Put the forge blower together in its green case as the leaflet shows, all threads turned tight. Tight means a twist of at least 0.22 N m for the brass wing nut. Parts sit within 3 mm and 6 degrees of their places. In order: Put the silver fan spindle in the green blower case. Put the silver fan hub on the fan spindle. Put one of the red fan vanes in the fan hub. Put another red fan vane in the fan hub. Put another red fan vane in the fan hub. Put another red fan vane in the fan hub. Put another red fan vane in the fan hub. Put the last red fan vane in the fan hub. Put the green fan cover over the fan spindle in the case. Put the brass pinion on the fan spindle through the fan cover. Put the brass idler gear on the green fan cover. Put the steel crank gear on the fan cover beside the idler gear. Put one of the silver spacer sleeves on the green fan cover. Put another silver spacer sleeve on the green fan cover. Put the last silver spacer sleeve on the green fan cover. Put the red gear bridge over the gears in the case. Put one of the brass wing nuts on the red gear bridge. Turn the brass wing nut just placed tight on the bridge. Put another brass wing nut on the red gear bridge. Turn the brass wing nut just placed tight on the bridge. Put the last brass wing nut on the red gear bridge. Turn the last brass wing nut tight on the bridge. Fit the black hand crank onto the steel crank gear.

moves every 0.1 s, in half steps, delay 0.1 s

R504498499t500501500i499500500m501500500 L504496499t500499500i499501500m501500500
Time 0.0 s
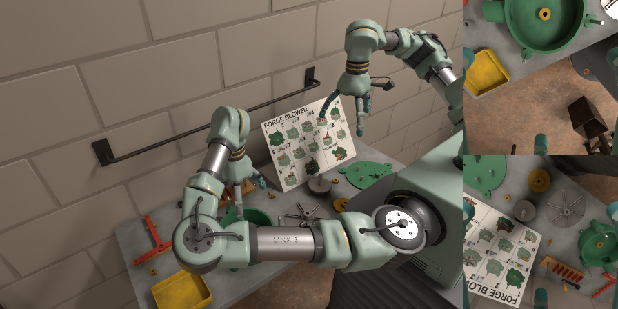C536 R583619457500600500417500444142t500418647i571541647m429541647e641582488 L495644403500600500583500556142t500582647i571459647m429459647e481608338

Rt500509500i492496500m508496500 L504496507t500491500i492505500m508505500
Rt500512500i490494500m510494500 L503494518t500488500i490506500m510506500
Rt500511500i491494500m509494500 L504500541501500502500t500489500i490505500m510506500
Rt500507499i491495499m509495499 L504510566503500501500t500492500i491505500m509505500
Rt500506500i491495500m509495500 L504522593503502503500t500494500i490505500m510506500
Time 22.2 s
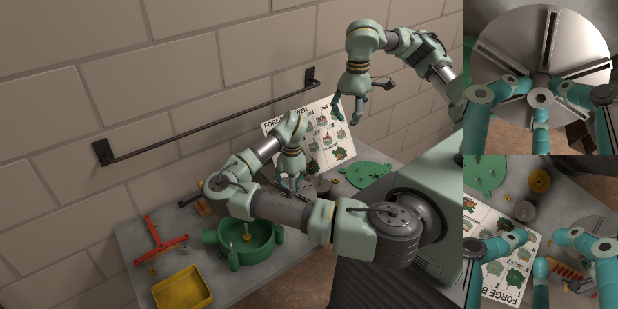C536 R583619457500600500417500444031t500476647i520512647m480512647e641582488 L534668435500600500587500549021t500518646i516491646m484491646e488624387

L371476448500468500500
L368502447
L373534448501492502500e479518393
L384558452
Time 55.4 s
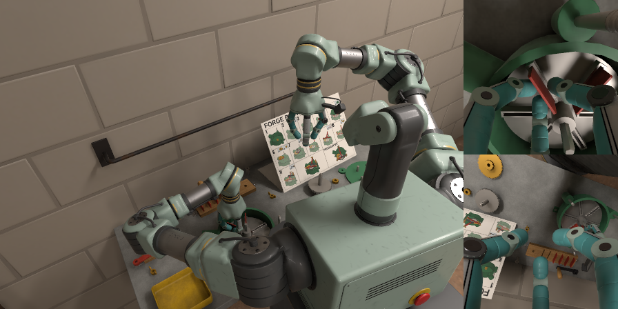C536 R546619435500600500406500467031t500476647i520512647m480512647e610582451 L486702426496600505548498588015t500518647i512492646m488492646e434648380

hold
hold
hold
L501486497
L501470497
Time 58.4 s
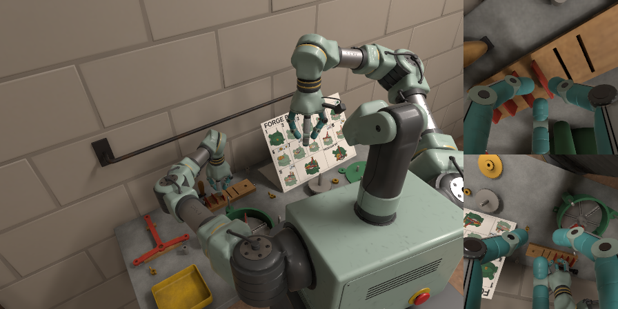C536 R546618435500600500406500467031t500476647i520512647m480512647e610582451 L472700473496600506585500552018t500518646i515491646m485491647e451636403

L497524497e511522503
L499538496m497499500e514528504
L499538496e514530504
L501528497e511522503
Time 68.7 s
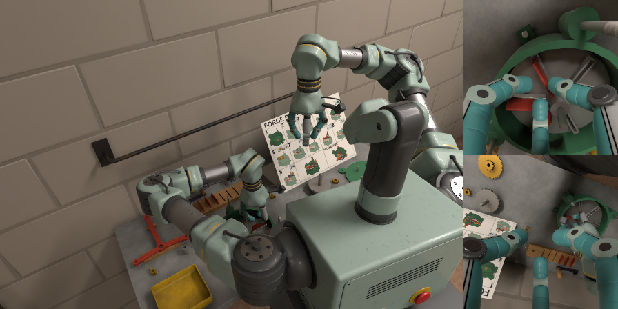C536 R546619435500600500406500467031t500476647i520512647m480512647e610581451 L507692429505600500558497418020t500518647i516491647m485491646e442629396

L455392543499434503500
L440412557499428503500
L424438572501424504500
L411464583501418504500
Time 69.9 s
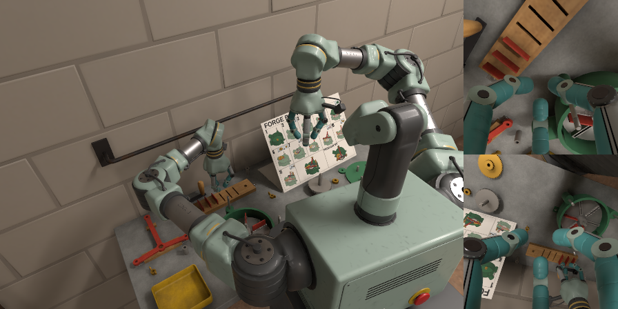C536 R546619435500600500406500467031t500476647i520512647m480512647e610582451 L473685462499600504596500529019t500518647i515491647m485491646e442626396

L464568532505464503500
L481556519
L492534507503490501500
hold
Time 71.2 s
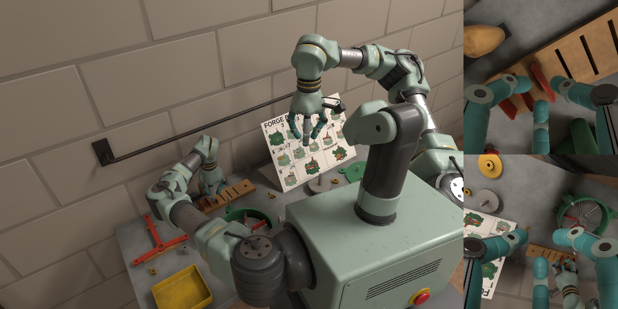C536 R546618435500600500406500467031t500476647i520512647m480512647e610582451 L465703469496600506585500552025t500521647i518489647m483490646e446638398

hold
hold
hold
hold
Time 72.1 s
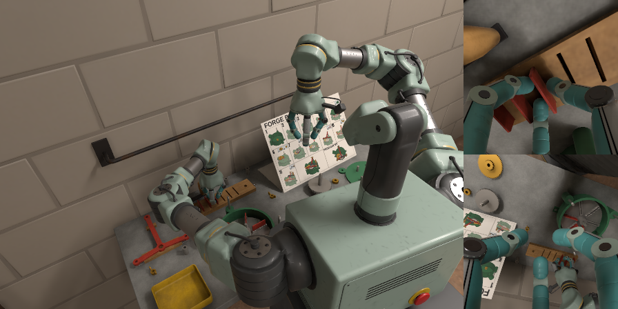C536 R546618435500600500406500467031t500476647i520512647m480512647e610582451 L465707469496600506585501552016t500515647i514492647m485491647e447641398

Lt500494500i495503500m504503500
Lt500499499i494503499m505503500
Lt500500499i494504499m501500500
Li494504499
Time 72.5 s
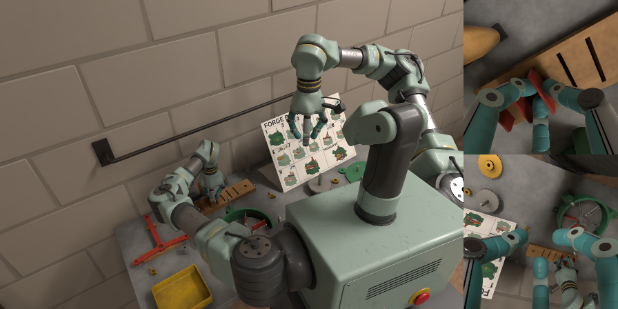C536 R546618435500600500406500467031t500476647i520512647m480512647e610582451 L465707469496600506585501552008t500511648i510494648m489493647e447641398

Lt500491497i494505496m507504496
Lt500485493i489508491m513508492
Lt500482491i485511488m517510489
L501496497t500484491i484511487
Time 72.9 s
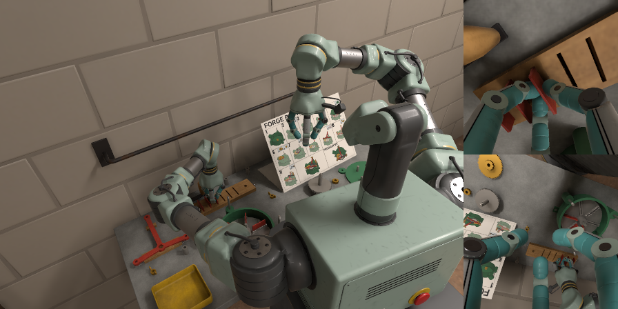C536 R546619435500600500406500467031t500476647i520512647m480512647e610582451 L465707469496600506585501552002t500510647i506495647m493494646e447641398

L501490497i485511488m514510490
L501484497
L501476497
L501470497
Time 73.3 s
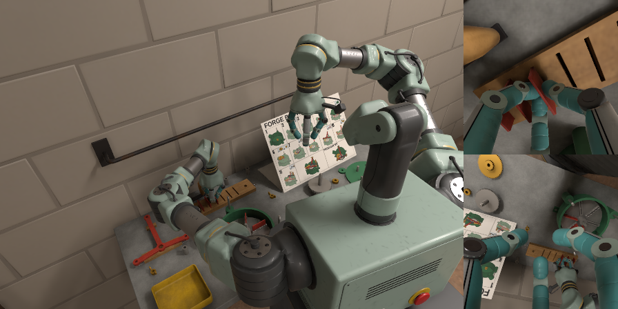C536 R546619435500600500406500467031t500476647i520512647m480512647e610582451 L465706469496600506585501552001t500510647i505495646m494495645e447640398

L501468497
L501468497
L501476497
hold
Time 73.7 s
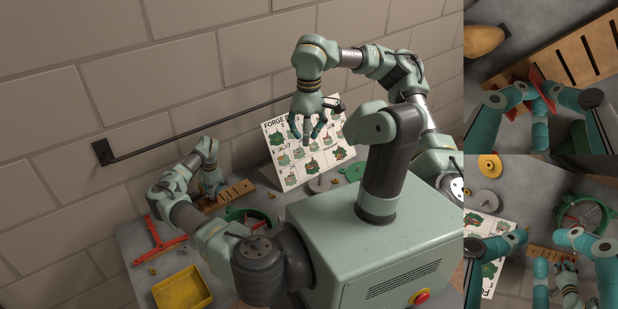C536 R546618435500600500406500467031t500476647i520512647m480512647e610582451 L465702469496600506585500552001t500509647i505495646m494495645e446638398

hold
hold
hold
L505478490500508500500
L508456479500518500500
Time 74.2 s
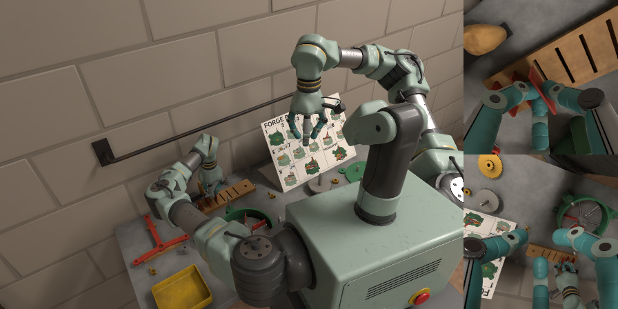C536 R546619435500600500406500467031t500476647i520512647m480512647e610582451 L465701469496600506585501552001t500509647i505495646m494495645e446637398

L515428460497534499500
L522412443497548499500
L527402433496560499500
L529400426495568497500
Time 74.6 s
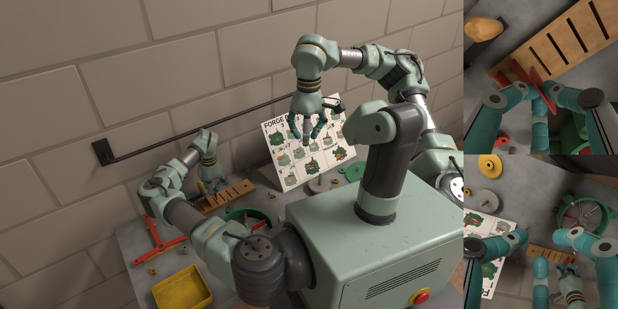C536 R546619435500600500406500467031t500476647i520512647m480512647e610582451 L467692465497600506592501540001t500509647i505495646m494495645e442631396

L530404421495572497500
L533414418495572497500e470450465
L536430413495572497500
L538448406497572497500
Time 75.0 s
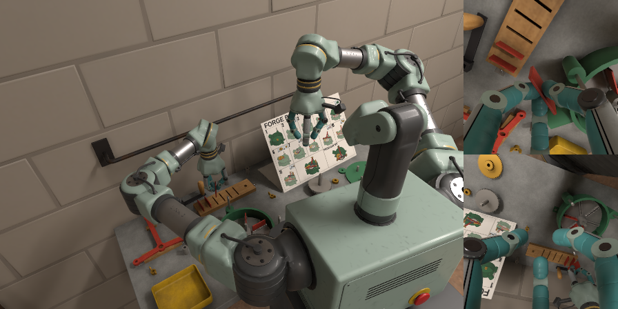C536 R546618435500600500406500467031t500476647i520512647m480512647e610582451 L471678453500600505600500503000t500509647i505495646m494495645e436621389

L538476402497572497500
L538504402497574497500
L537536405497574497500
L536558409498574494500
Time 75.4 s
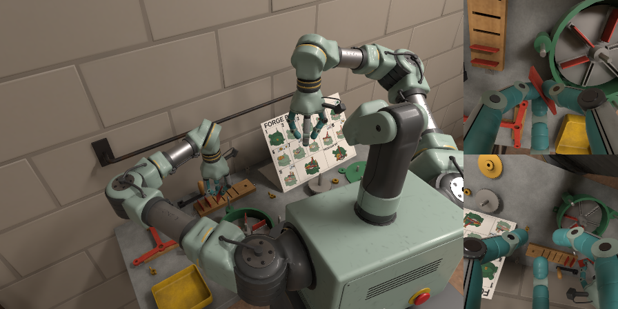C536 R546618435500600500406500467031t500476647i520512647m480512647e610582451 L477672438502600503593499464000t500509647i505495646m494495645e431617382

L536576413498572494500
L535584418500568494500
L531584425501560496500
L528578435501552496500
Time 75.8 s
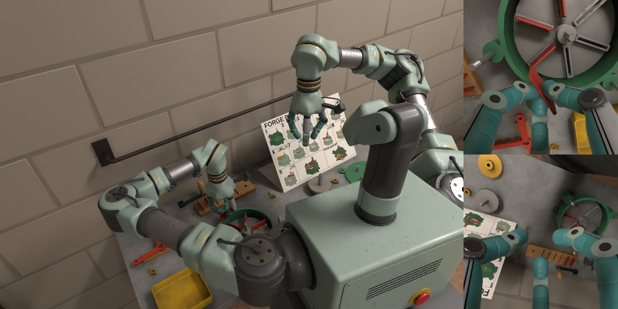C536 R546619435500600500406500467031t500476647i520512647m480512647e610582451 L482683425506600501572497431000t500509647i505495646m494495645e427623377

L520564452501538496500
L513550469499524498500
L507532483499512498500
hold
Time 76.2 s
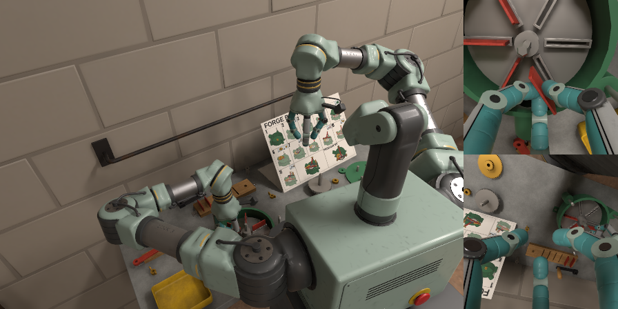C536 R546618435500600500406500467031t500476647i520512647m480512647e610582451 L486694416508600500554495416000t500509647i505495646m494495645e426629373

hold
hold
hold
L504500499501500502500
L504502499i486511489
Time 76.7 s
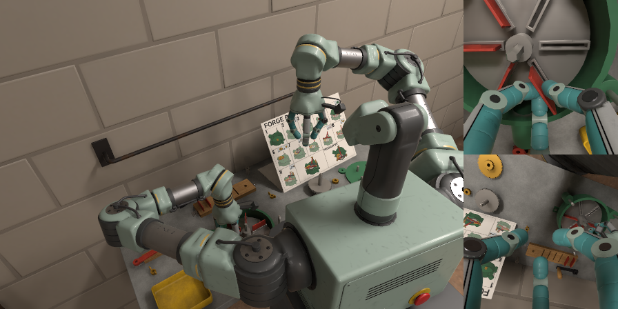C536 R546618435500600500406500467031t500476647i520512647m480512647e610582451 L486697415508600499552495415000t500509647i505495646m494495645e426630373

L506506498
L504508499
L504508499
L502510499500498500500
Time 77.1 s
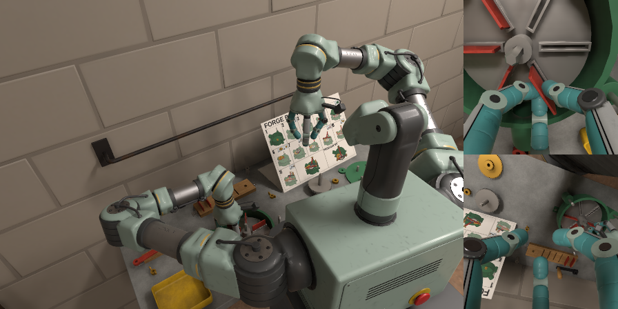C536 R546618435500600500406500467031t500476647i520512647m480512647e610582451 L486698415507600499552496415001t500509647i505495646m494495645e426631374

L501508497
L501508497
hold
hold
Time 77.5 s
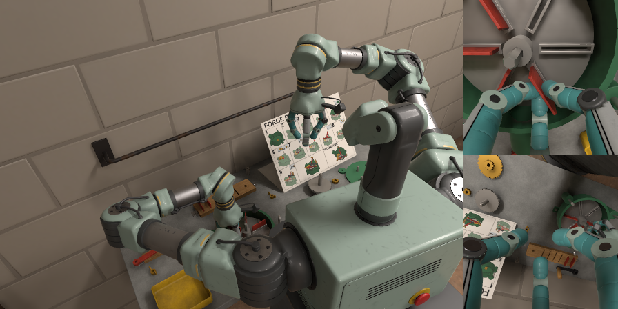C536 R546618435500600500406500467031t500476647i520512647m480512647e610582451 L486700415508600499552495415001t500509647i505495646m494495645e426632374

hold
L502498499
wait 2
L502502499
L502506499498502501500
hold
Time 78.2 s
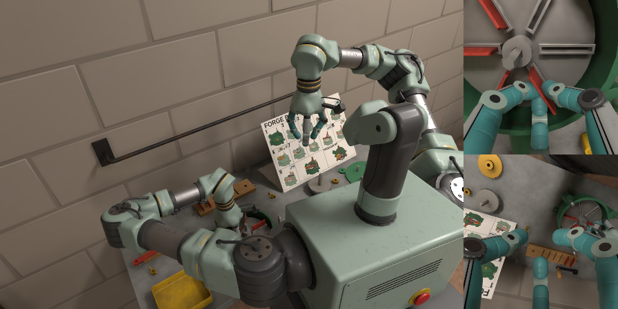C536 R546618435500600500406500467031t500476647i520512647m480512647e610582451 L486700415508600499552495415000t500509647i505495646m494495645e426632374

hold
L501500497500500500500
L501498497
hold
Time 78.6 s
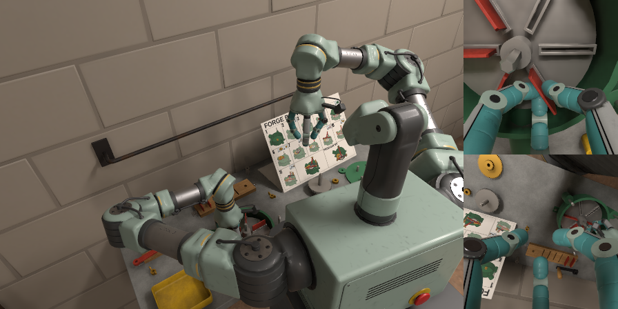C536 R546619435500600500406500467031t500476647i520512647m480512647e610582451 L486701415507600498552495415000t500509647i505495646m494495645e427633374

hold
Lt500492496i492506495m507505496
Lt500499500i499500500m501500500
L502496499t500502500i501499500m499499500
Lt500503500i502499500m498499500
Lt500503499i503499499m497499499
Lt500506499i507497500m494498500
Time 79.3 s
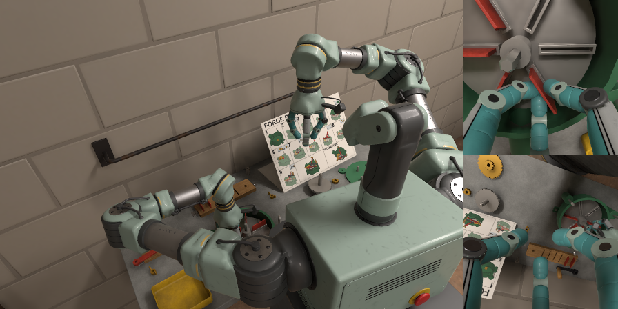C536 R546618435500600500406500467031t500476647i520512647m480512647e610582451 L486701415508600498552495415005t500512647i507493647m492493646e427633374

Lm495498501
Lt500503500i506498500m495499501
Li503500500m497499501
Lm497499501
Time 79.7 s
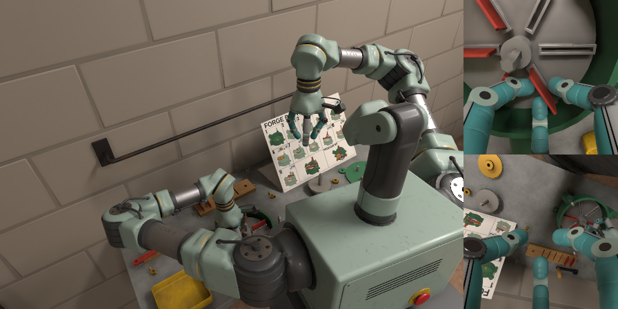C536 R546618435500600500406500467031t500476647i520512647m480512647e610582451 L486701415508600498552495415016t500518646i513491646m488492646e427633374

Lm496499501
hold
L501486497m496499502
L501468497m496499502
L499452503500492500500m496499502
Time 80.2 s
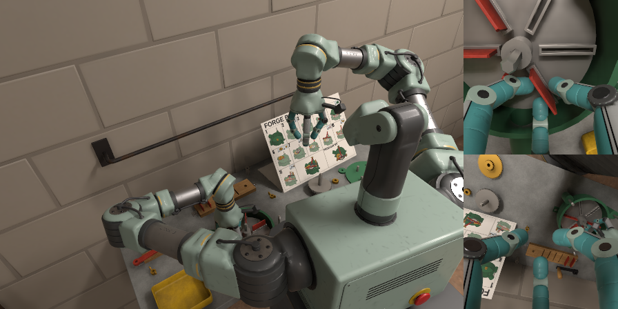C536 R546619435500600500406500467031t500476647i520512647m480512647e610582451 L486701415507600498552495415018t500518647i515491646m486491646e427633374

L493444513500480500500m499500500
L487444525499460503500m501500499
L479444540499440504500
L474446550498424507500
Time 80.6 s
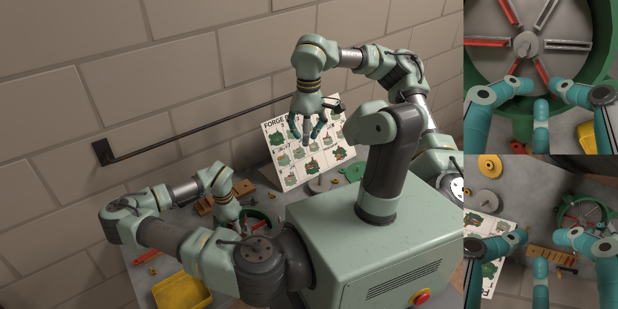C536 R546618435500600500406500467031t500476647i520512647m480512647e610582451 L485693417507600499559495420020t500518647i515491646m484491647e426629374

L471448555500414506500m501500500
L469452556500410506500e510494520
L469456556502408506500e510494520
L470460558502406506500e514496525
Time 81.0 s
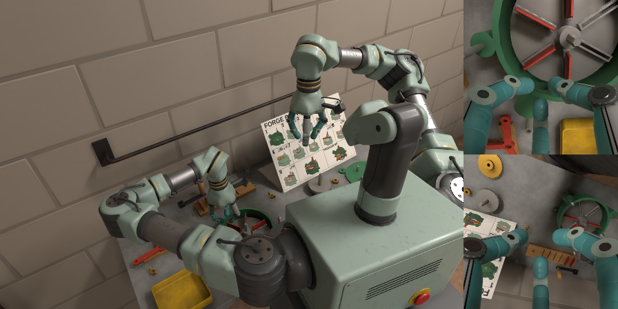C536 R546619435500600500406500467031t500476647i520512647m480512647e610582451 L481686425504600501588497452019t500518647i515491646m485491647e427625376

L469466560504406505500
L467472563504406505500
L462480566506408505500
L460492573505412503500
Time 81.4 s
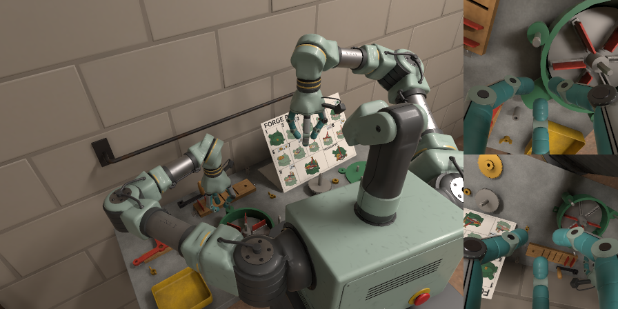C536 R546618435500600500406500467031t500476647i520512647m480512647e610582451 L475680435500600503600499501019t500518647i515491646m485491647e429625380

L454506581507418502500
L449528591505434503500
L442550604
L442570602503480501500
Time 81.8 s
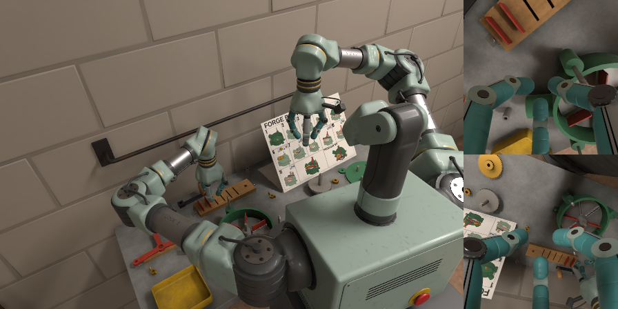C536 R546618435500600500406500467031t500476647i520512647m480512647e610582451 L468681448498600505589500545019t500518647i515491646m485491647e433626385

L448580590503494501500
L462580564
L477570539
L489552518
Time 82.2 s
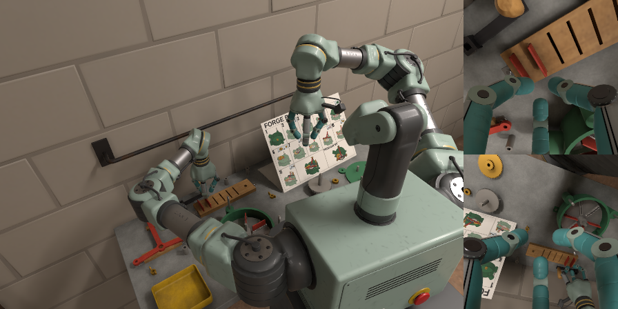C536 R546619435500600500406500467031t500476647i520512647m480512647e610582451 L460692463497600505585500553019t500518647i515491646m485491647e439632392

L497530505
hold
hold
hold
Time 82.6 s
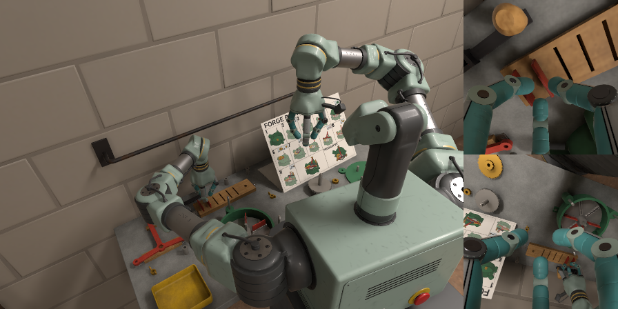C536 R546618435500600500406500467031t500476647i520512647m480512647e610582451 L458699465497600506585500553019t500518647i515491646m485491647e441636394

L502498499
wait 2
L501512497t500503500i504498501m497499500e508518504
L501526496
L501538496m497499500
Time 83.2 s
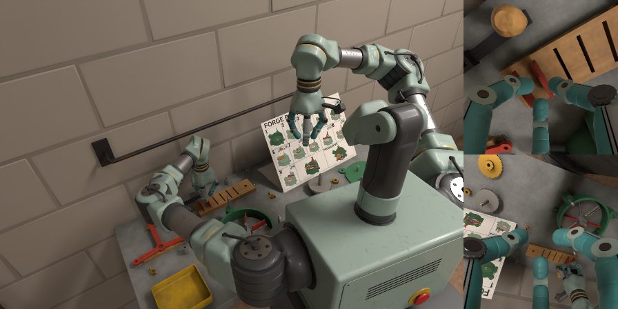C536 R546618435500600500406500467031t500476647i520512647m480512647e610582451 L458700465496600506585500552020t500518647i515491646m485491647e441636394

L499540496i501499500
L499528498
hold
hold
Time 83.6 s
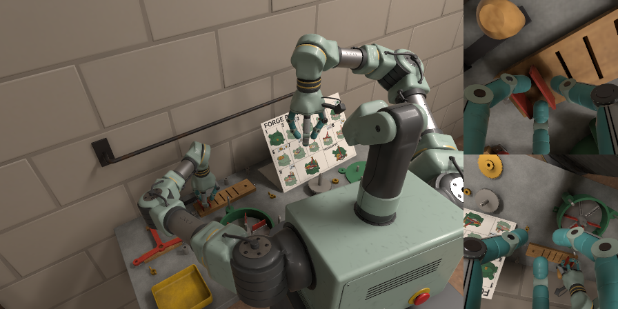C536 R546619435500600500406500467031t500476647i520512647m480512647e610582451 L458706465496600506585500552026t500521647i518489647m482490647e442640393

hold
L503498497
hold
Lt500496500i496502500m504502500
Lt500495500i496503500m505502500
Lt500495500i495503500m505502500
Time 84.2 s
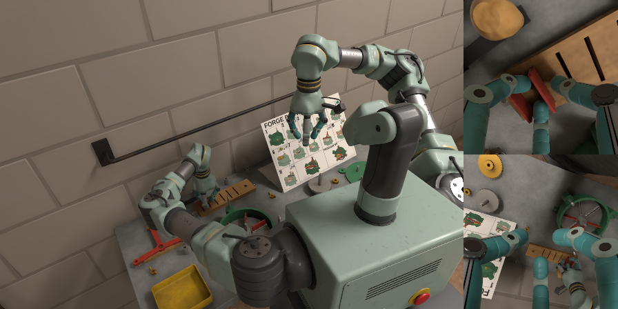C536 R546618435500600500406500467031t500476647i520512647m480512647e610582451 L458707465496600506585500552024t500520647i517490647m482490647e442641393

Lt500495500i495503500m505503500
Lt500495500i495503500m505503500
Lt500495500i495503500m505503500
Lt500495500i495503500m505503500
